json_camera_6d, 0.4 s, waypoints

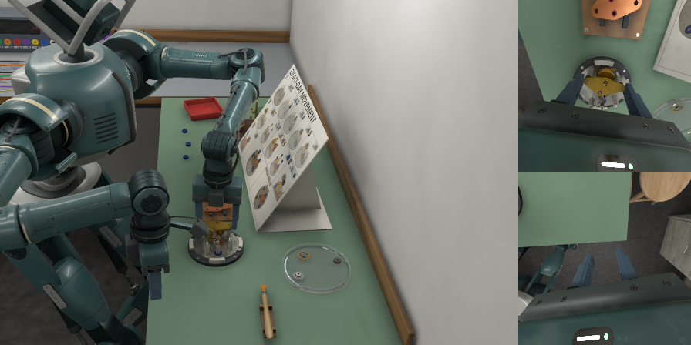R -195 207 1116, -5 83 55, 26 54 -80, 40. L -99 118 1419, -5 84 55, 100 7 0, 71. Base. Camera 935, 5 -84 -55
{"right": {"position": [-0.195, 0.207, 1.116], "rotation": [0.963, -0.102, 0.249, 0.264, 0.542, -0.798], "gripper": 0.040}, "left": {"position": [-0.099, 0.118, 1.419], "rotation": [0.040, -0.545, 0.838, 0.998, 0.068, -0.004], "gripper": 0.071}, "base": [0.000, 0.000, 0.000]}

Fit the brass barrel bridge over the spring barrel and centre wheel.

{"right": {"position": [-0.195, 0.207, 1.116], "rotation": [0.963, -0.102, 0.249, 0.264, 0.542, -0.798], "gripper": 0.040}, "left": {"position": [-0.098, 0.123, 1.422], "rotation": [0.037, -0.550, 0.834, 0.998, 0.062, -0.003], "gripper": 0.060}, "base": [0.000, 0.000, 0.000]}
